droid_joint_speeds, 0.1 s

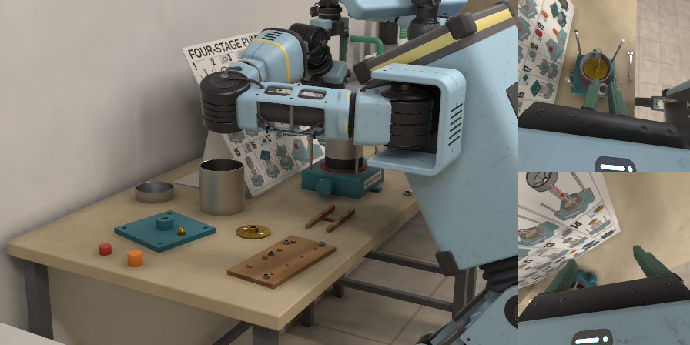R joints 139 56 -93 69 -84 108 -147, 554 -476 262, -1 0 -100, -35 -94 0, 101. L joints 119 20 -73 119 -84 63 5, 355 -94 241, -6 -66 -75, -100 8 1, 18. Torso joints 392. Base. Camera -400 1586 638, 48 -83 -30, -87 -50 0

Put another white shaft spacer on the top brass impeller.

[0.00, 0.00, 0.00, 0.00, 0.00, 0.00, 0.01, 0.08, 0.15, -0.48, -0.07, -0.44, -0.19, 0.01, 0.35, 1.00, 0.001, 0.000, 0.000, 0.00]
